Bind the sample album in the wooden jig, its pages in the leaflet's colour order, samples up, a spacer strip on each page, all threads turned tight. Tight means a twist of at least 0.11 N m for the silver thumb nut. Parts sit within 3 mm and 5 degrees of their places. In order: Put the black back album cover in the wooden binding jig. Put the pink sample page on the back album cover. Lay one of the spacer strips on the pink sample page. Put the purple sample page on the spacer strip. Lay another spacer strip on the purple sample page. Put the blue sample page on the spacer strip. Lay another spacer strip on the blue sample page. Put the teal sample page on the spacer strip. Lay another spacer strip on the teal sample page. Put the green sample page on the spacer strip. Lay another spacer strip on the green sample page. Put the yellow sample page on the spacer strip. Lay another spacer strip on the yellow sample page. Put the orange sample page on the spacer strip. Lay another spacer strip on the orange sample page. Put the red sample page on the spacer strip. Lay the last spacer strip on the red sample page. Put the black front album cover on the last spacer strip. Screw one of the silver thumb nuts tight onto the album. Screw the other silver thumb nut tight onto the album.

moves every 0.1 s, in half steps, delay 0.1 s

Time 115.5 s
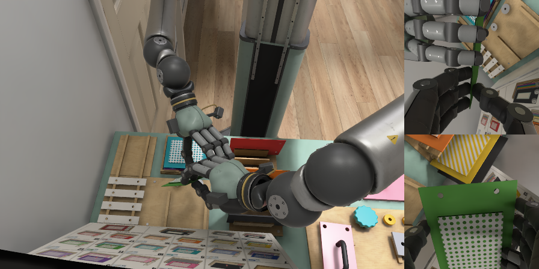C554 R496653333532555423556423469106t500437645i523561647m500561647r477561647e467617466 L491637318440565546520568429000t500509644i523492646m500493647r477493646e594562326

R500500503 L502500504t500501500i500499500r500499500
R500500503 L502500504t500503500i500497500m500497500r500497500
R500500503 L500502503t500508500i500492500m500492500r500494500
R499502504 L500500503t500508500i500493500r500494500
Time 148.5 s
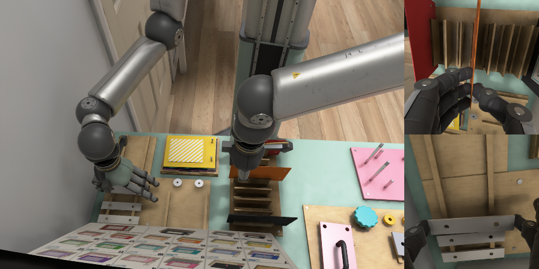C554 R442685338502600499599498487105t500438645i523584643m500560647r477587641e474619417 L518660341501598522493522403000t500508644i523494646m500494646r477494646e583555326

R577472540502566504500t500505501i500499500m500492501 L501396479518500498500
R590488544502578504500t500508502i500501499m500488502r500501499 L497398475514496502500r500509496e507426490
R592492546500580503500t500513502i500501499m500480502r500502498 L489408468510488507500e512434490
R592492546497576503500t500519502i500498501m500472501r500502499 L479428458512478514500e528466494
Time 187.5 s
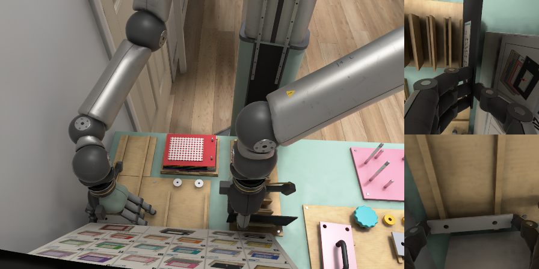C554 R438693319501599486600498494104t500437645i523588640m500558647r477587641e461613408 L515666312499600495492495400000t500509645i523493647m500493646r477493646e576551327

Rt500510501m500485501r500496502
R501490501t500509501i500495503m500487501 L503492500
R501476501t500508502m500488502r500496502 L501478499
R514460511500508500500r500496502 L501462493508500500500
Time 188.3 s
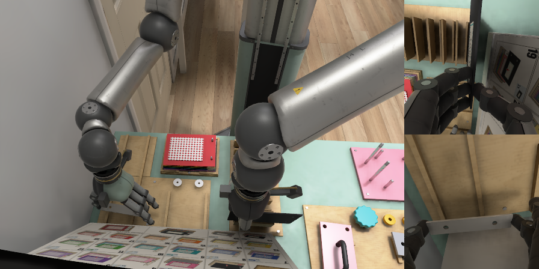C554 R446682325498599486597499478104t500436645i523580645m500558647r477581644e473620419 L515654309502599517493517402000t500508644i523493647m500493646r477493646e571545327

R598494574502536504500i500498501r500498501 L494390486523496502500
R599492572503542503500 L489404495513484510500
R598492571501550501500i500498501 L482440510515468519500e556484482
R599492570501558501500 L476468519518458525500e580512477
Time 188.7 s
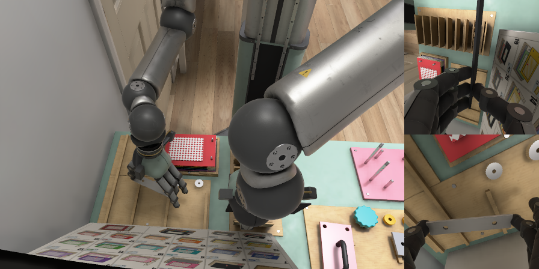C554 R467680341491599489586502450104t500437645i523579645m500558647r477578645e479623438 L512633307494594534500534406000t500508644i523493647m500493646r477493646e575537326

R598492568501566499500 L474476519518456528500
R595494568500576497500 L472478518518456528500
R595492571497586497500 L471478516516458526500
R587494566497588497500 L476484516512468520500
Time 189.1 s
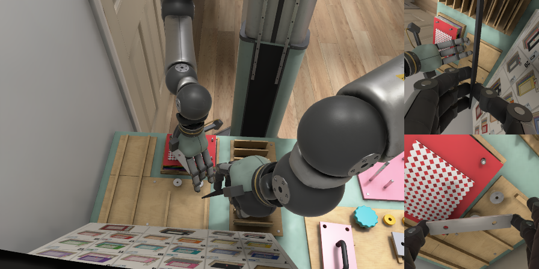C554 R488679356487599495549502413104t500437645i523578645m500558647r477578645e474622448 L506628311464585538521547415000t500508644i523493647m500493646r477493646e595545323

R578496560497588497500 L485488513509478514500
R555502541496566499500 L490492507506488508500t500486493i500511495
R526516519499534499500
R506518506
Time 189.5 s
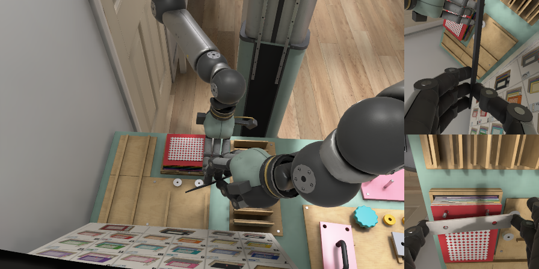C554 R502679367485599499496499400104t500437645i523578645m500558647r477578645e470621448 L502625313452579537529554421000t500508644i523493647m500493646r477493647e601549323

R501508501
hold
hold
hold
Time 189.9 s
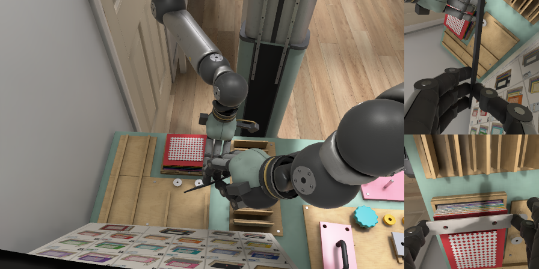C554 R502681367486599500494499400104t500437645i523578645m500558647r477578645e470622448 L502625313452579537529555421000t500508644i523493647m500493646r477493647e601550323

hold
hold
R499500501 L500498503
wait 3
R496500502499500501500
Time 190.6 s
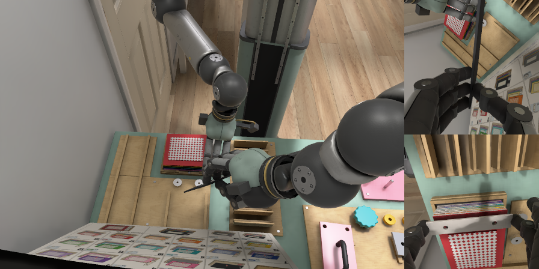C554 R502681367486599500494499400104t500437645i523578645m500558647r477578645e470622448 L502625313452579537529555421000t500508644i523493647m500493646r477493647e601550323

R492502503497500500500
R494502503
R500504503
hold
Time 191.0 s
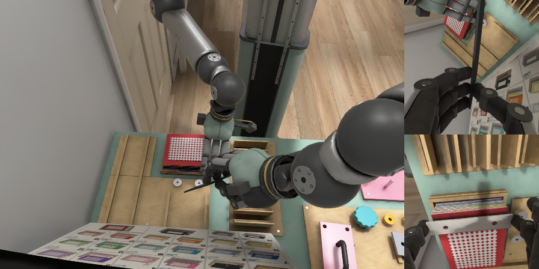C554 R501682367486599499494498400104t500437645i523578645m500558647r477578645e470621449 L502625313452579537529555421000t500508644i523493647m500493646r477493647e601550323

hold
hold
R500500503
hold
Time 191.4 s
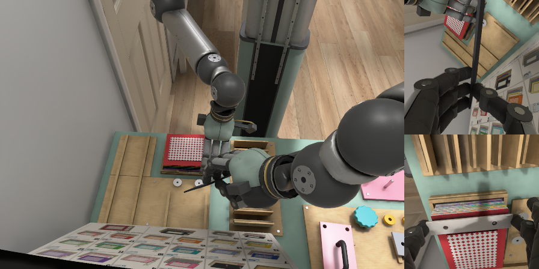C554 R501682367486599499494498400104t500437645i523578645m500558647r477578645e470621449 L502625313452579537529555421000t500508644i523493647m500493646r477493647e601550323

R500502503
R499504501
R500506503
R501508501
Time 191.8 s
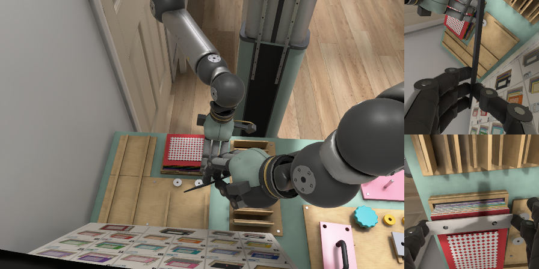C554 R500683367486599499494498400104t500437645i523578645m500558647r477578645e470621449 L502625313452579537529555421000t500508644i523493647m500493646r477493647e601550323

R501506501
hold
Lt500487494i500512494r500510496
hold
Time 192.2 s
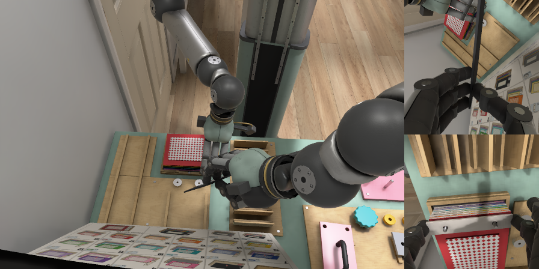C554 R501684367486599499494498400104t500437645i523578645m500558647r477578645e470621449 L502625313452579537529555421000t500508644i523493647m500493646r477493647e601550323

Rt500518502m500478501r500499500
Rt500514503i500499500m500483502
Rt500504503i500498500m500492503r500498500
Rt500496502i500497501m500503502r500497501
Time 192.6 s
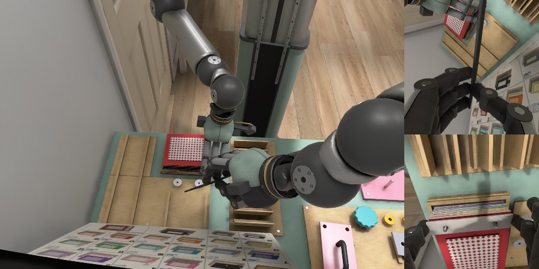C554 R501684367486599499494498400104t500437646i523577645m500559647r477577645e470621449 L502625313452579537529555421000t500508644i523494647m500493646r477493647e601550323

Rt500491500m500514499
hold
Rt500493499i500499501m500511498
Rt500494499
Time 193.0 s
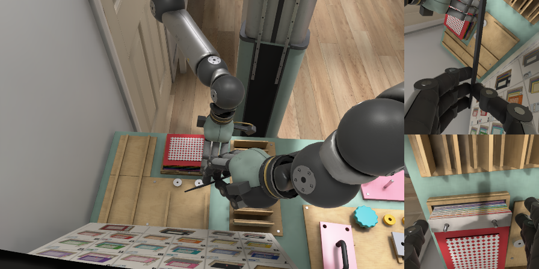C554 R501684367486599499494498400124t500429646i523575646m500571647r477574646e470621449 L502625313452579537529555421000t500508644i523494647m500493646r477493647e601550323

Rt500496499
R500496503
R500486503499500501500
R500472500497498500500 Li500511495r500511495
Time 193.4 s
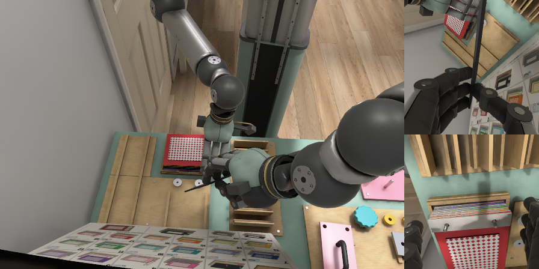C554 R501683367486599499494498400126t500425645i523574647m500574647r477574646e469621449 L502625313452579537529555421000t500508644i523494647m500493646r477493647e601550323

R496458490484488499500
R491448480472474498500
R488444475462458494500
R487444471457448490500 L499500504
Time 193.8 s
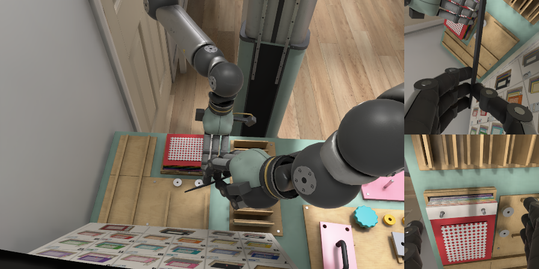C554 R500674364489598482508483402126t500424645i523574647m500574647r477574646e461618455 L502626313452579537529555421000t500508644i523494647m500493646r477493647e601550323

R484444468452446490500 L494504506501500501500
R484446468450450491500 L490510510503500506500
R482446466449454496500 L482522513507498510500
R485448466449458496500 L472532515512498514500
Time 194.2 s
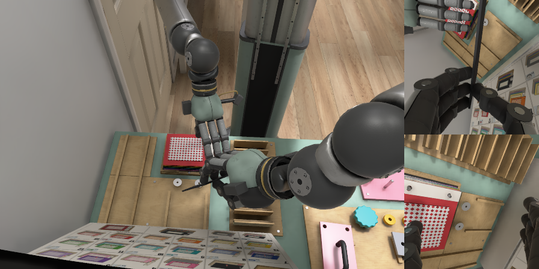C554 R496662355510585449541449424126t500424645i523574647m500574647r477574646e466614473 L500627314449577539527557422000t500508644i523494647m500493646r477493647e600553323

R484448465449462496500 L464538515513498515500
R484450465449466496500 L462536517510500515500
R489462462457474495500 L475526515506500511500
R498472459466480495500 L489516512504498507500
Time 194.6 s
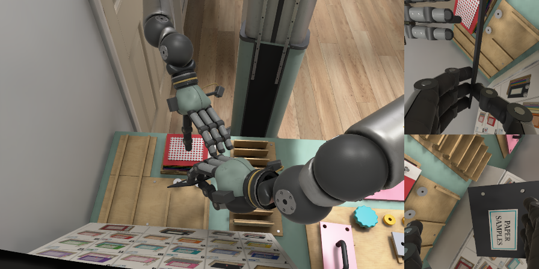C554 R493651347529561426555426461126t500424645i523574647m500574647r477574646e456609476 L492635317442568545521566428000t500508644i523494647m500493646r477493647e595561326

R506490464483492498500 L497504506
R512506473497504500500 L501500501501500501500
R511506486
R504502498 L503498503
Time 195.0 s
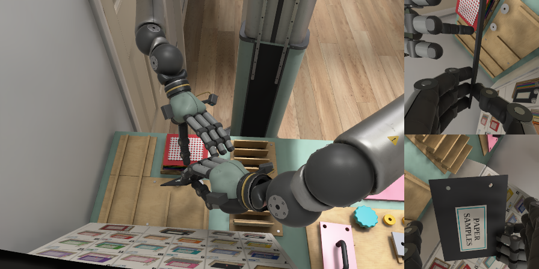C554 R494649339533553422556422471126t500424645i523574647m500574647r477574646e457612472 L491637318440565546520568429000t500508644i523494647m500493646r477493647e594562326

Lm500507497r500512494
hold
R503498500500502500500
R506502494503504500500
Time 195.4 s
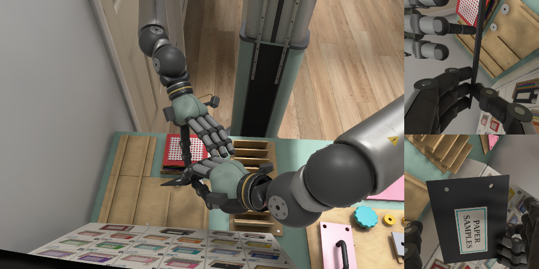C554 R494650339533553422556422471126t500424645i523574647m500574647r477574646e457612472 L491637318440566546520568429000t500508644i523493647m500493646r477493647e594562326

R511506488504506501500
R511510483503506503500
R511512480
R510510484
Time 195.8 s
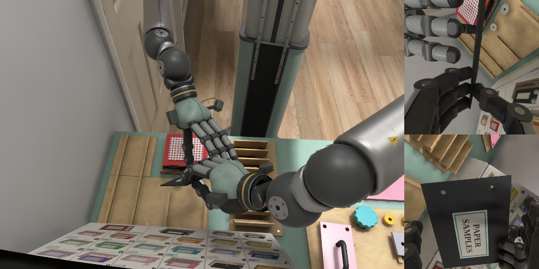C554 R496652336529555422555423467126t500424645i523574647m500574647r477574646e461615469 L491637318440565546520568429000t500508644i523493647m500493646r477493647e594562326

R507508487
hold
R503500500
hold
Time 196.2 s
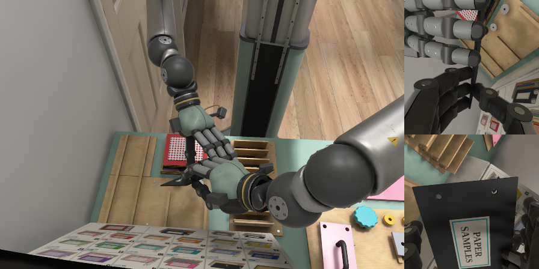C554 R497653334529555422555423467126t500424645i523574647m500574647r477574646e462616467 L491637318440566546520568429000t500508644i523493647m500493646r477493647e594562326

hold
Rt500502500i500498500m500498500r500498500
Rt500505500i500495500m500495500r500494500
Rt500508500i500492500m500492500r500491500
Rt500510500i500490500m500490500r500490500
Rt500502500i500500501m500501500r500499500
Rt500504502i500500501m500500501r500499501
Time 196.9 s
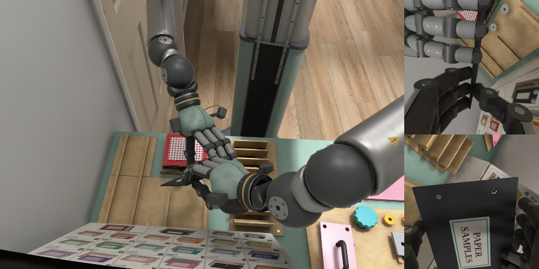C554 R497653334529555422555423467114t500433645i523564647m500564647r477564647e462616467 L491637318440565546520568429000t500508644i523493647m500493646r477493647e594562326

Rt500507502i500499501m500499501r500498501
Rt500508502
Rt500507501i500497500m500496500
Rt500507501i500497500m500497500r500496501
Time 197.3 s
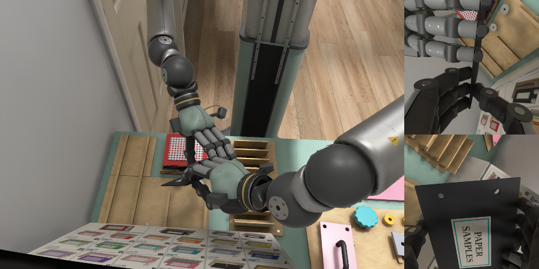C554 R497653334529555422555423467112t500435646i523565648m500565647r477564647e462616467 L491637318440566546520568429000t500508644i523493647m500493646r477493647e594562326

R501498501
Ri500497500m500497500r500495501 Lt500491496i500509496m500505498r500509496
Rt500507501i500496500m500496500 L502500504t500497499i500503499m500502500r500503499
R500500503 Lt500501500i500499500m500499500r500499500
L500500503
R499500501 L500502503t500501500i500499500r500499500
R499500501 Lm500499500r500499500
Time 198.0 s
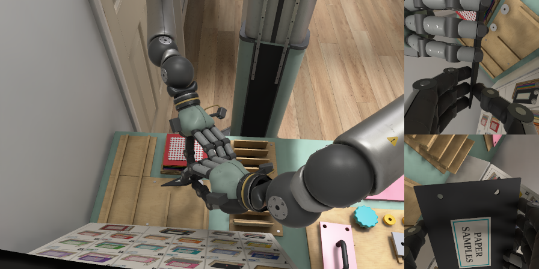C554 R497654334529555422555423467112t500434646i523564647m500564647r477564647e462615467 L491637318440565546520568429001t500510645i523491647m500491646r477491647e594563326

R500500503 L500500503t500503500i500497500m500497500r500497500
R500500503 L500500503t500507500i500492499m500493500r500493500
R499502504 Lt500508500m500494500
R493510507 L507490498t500506500i500495500
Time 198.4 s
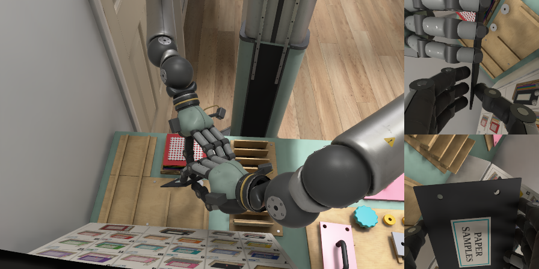C554 R496654334529555422555423467112t500434646i523564647m500564647r477564647e462615467 L490637318440565546520568429011t500515645i523486646m500486646r477486647e594563326

R488518513503502500500 L514482494t500502500
R485528527514510500500 L518476492
R487534540527520498500 L520476494
R493532548537530499500 L521484501496504499500
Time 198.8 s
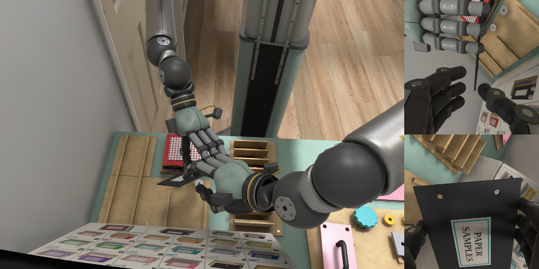C554 R493660339524563426551427455112t500434646i523564647m500564647r477564647e463615470 L493633317440566546520568429015t500517645i523484647m500485647r477484647e597561325

R497530552545536499500 L526498511491506495500
R500530555549538497500 L539510526483512486500
R499530554549538497500 L555516538475518479500
R499530554549538497500 L565518548470522477500
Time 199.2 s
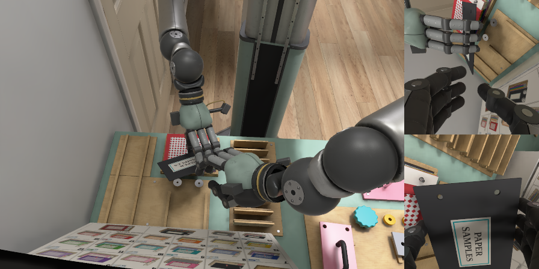C554 R492668351507585448533448421112t500434646i523564647m500564647r477564647e472617470 L502635321450576542519556420015t500517645i523484647m500485647r477484647e602557324

R498528551549538497500 L575522555467526474500
R498528551549538497500 L576524556465526473500e517464494
R497530550549538497500 L576524556464526471500
R498528542542532499500 L578524555464526471500
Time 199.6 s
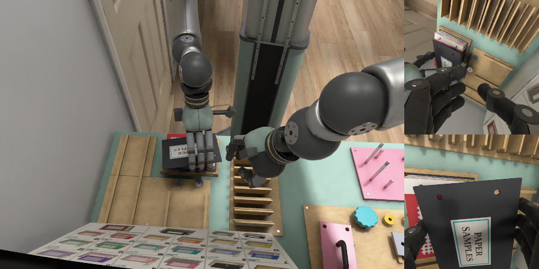C554 R491675363499598481506481402112t500434646i523564647m500564647r477564647e483620464 L519641333474593526511530405015t500517645i523484647m500485647r477484647e607550323

R498524534534524499500r500497500 L575524555465526473500
R499524521520514499500 L566522552468524475500
R500522508 L558520547473520477500
R499514504 L542514534480514484500e466488498
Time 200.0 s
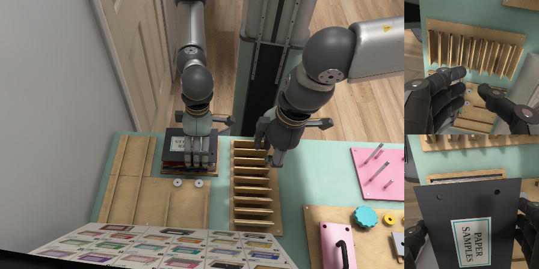C554 R490680368498600497494497400112t500434646i523564647m500564647r477564647e485621460 L535647343495600505497505400015t500517645i523484647m500485647r477484647e604548323

R499502501500500500500 L524506518487508490500e474482498
L513502510494504494500
hold
hold
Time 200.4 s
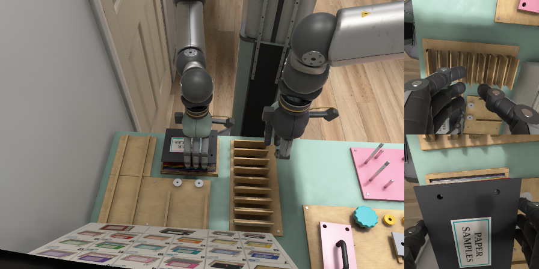C554 R490681368498600498494497400112t500434646i523564647m500564647r477564647e485621460 L538648345500600499493499400015t500517645i523484647m500485647r477484647e600545322

hold
R500502503
R499506504
R500508503500502500500
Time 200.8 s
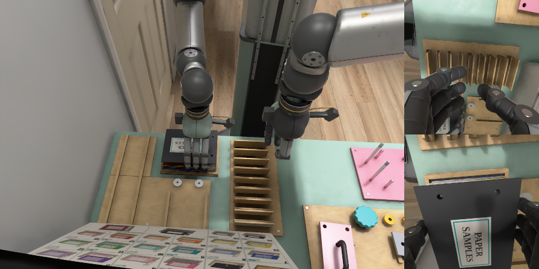C554 R490682368498600497494497400112t500434646i523564647m500564647r477564647e485621460 L538648345500600500493500400015t500517645i523484647m500485647r477484647e600545322

R499506501
hold
hold
hold
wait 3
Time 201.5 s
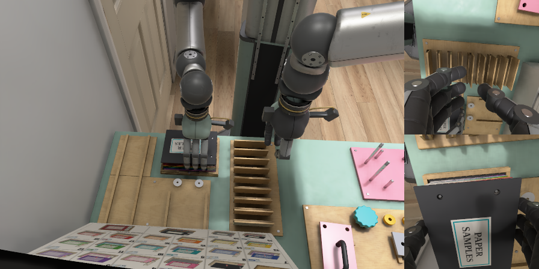C554 R490683368498600498493497400112t500434646i523564647m500564647r477564647e485621460 L538648345500600500493500400015t500517645i523484647m500485647r477484647e600545322

R501502501500498500500
R501504501
R501508501
R501510501
R501506501
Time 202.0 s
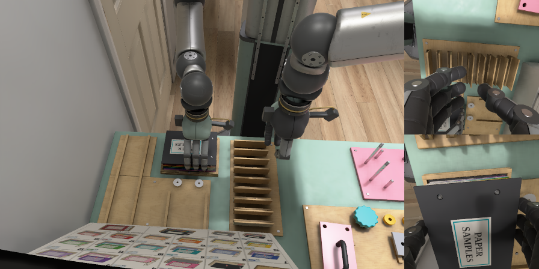C554 R490684368498600498494498400112t500434646i523564647m500564647r477564647e485621460 L538648345500600500493500400015t500517645i523484647m500485647r477484647e600545322

hold
hold
Rt500506502i500498501m500497502r500499501
Rt500502501i500510498m500500501r500510498
Rt500496501i500517496m500505501r500518496
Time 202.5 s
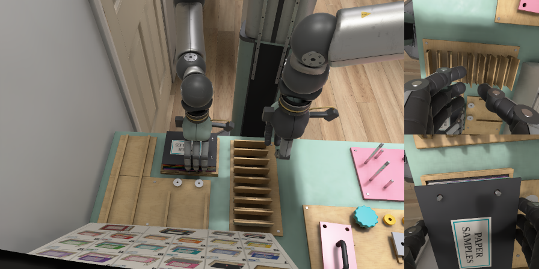C554 R490685368498600498494498400113t500435646i523566647m500565647r477566647e485621460 L538648345500600500493500400015t500517645i523484647m500485647r477484647e600545322

Rt500492500i500530487m500508500r500530487
Rt500494500i500531483m500508499r500528486
Rt500496499i500522487r500521487
Rt500496499i500511492r500511492
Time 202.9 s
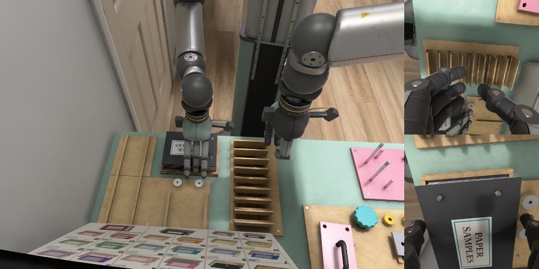C554 R490685368498600498494498400126t500428646i523599632m500573647r477599633e485621460 L538648345500600500493500400015t500517645i523484647m500485647r477484647e600545322

hold
hold
R500482503500492500500t500503499i500502498m500496500 L514494505
R497466500501480501500t500508500m500493500 L530490509
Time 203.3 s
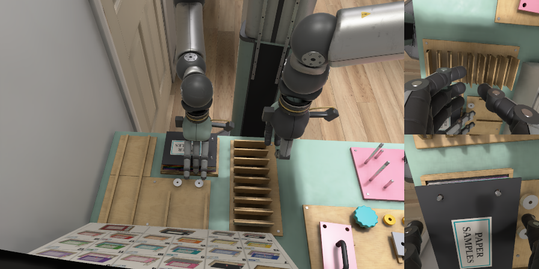C554 R490683368498600498497498400126t500425645i523599632m500573647r477602630e485621460 L539647346500600500493500400015t500517645i523484647m500485647r477484647e601545322

R483454483501454501500t500511500m500490500 L551482516
R462452461503428500500t500511500m500490500 L567478520
R440472435504416501500t500509500m500489500 L560480515
R431502418504414501500t500507500m500489500 L540488510
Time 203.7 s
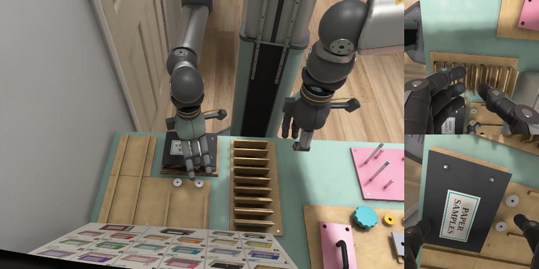C554 R482675360499600499543499410105t500438646i523599632m500561647r477602630e493622449 L551643349500600499493499400015t500517645i523484647m500485647r477484647e613543323

R450532416503414500500t500506500m500489500 L517494505
R476552427501418499500t500505499m500489500
R492550459500432500500t500506499m500489500
R498538490499452501500t500507499m500489500
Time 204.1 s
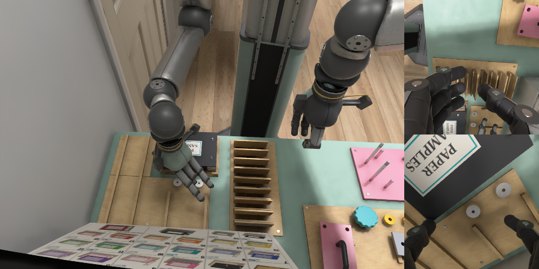C554 R475684344500600501587500450086t500444645i523599632m500548647r477602630e488623431 L554643349500600500493500400015t500517645i523484647m500485647r477484647e615542323

R502520504499476501500t500508500m500488500
R502504504497492500500t500509500m500488500
Rt500509500m500489500
Rt500509500m500495500
